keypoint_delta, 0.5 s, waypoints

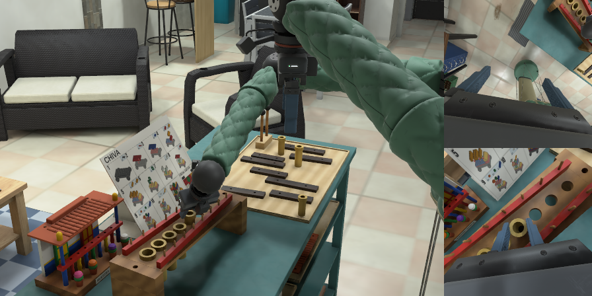R -95 844 1431, -28 81 51, 87 0 49, 34. L 123 368 978, 0 100 0, 7 0 100, 110. Base. Camera 1003, 0 41 91, 100 0 0

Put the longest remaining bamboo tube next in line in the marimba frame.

R501518500485500492512500507 L500500500501500499501500499 B500501500
